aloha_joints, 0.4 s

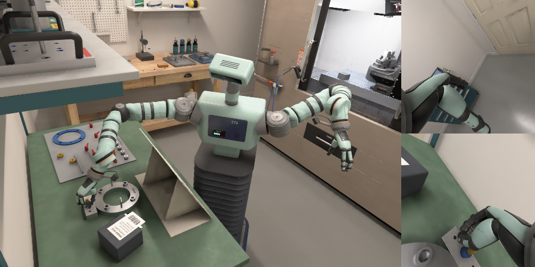R joints 70 80 -70 85 -138 68 -134, 592 -465 65, 0 0 -100, 86 -52 0, 8, tips 13 28 104, 21 47 106, 5 48 105. L joints 77 141 -51 129 126 -79 67, 329 448 305, 0 0 -100, -91 -42 0, 81, tips 13 10 103, 18 -89 104, 3 -90 105. Torso joints 229. Base. Camera 1272 133 882, -84 -19 -50, -25 97 5
[1.341, 2.453, -0.888, 2.247, 2.203, -1.380, 1.171, 1.00, 0.013, 0.010, 0.103, 0.018, -0.089, 0.104, 0.003, -0.090, 0.105, 1.213, 1.403, -1.214, 1.490, -2.414, 1.180, -2.330, 0.09, 0.013, 0.028, 0.104, 0.021, 0.047, 0.106, 0.005, 0.048, 0.105, 0.229, 0.000, 0.000, 0.000]

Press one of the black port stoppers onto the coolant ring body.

[1.340, 2.452, -0.888, 2.247, 2.202, -1.380, 1.171, 1.00, 0.013, 0.010, 0.103, 0.018, -0.089, 0.104, 0.003, -0.090, 0.105, 1.197, 1.395, -1.216, 1.486, -2.426, 1.161, -2.308, 0.00, 0.015, 0.043, 0.098, 0.018, 0.039, 0.102, 0.005, 0.040, 0.101, 0.229, 0.000, 0.000, 0.000]
